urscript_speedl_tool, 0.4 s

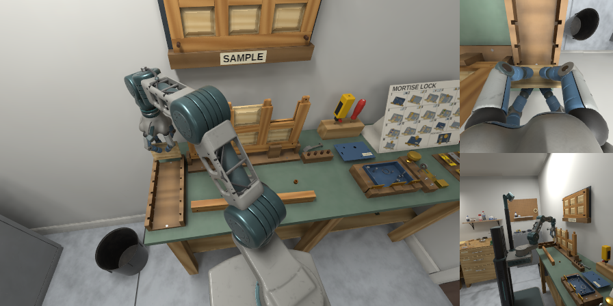R -258 567 537, 0 100 0, -80 0 60, 22, tips 0 -21 156, 21 0 157, 0 20 157, -20 0 157. Base. Head -9 49. Camera 655, 0 75 66, 100 0 0

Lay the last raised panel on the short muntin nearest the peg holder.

speedl(in_tool([0.004, -0.012, -0.123, 0.00, 0.00, 0.00]), a=5)
rq_move(243)
set_thumb([0.000, 0.000, 0.000])
set_index([0.000, 0.000, 0.000])
set_middle([0.000, 0.000, 0.000])
set_ring([0.000, 0.000, 0.000])
set_base([0.000, 0.000, 0.000])
set_head([0.00, 0.00])
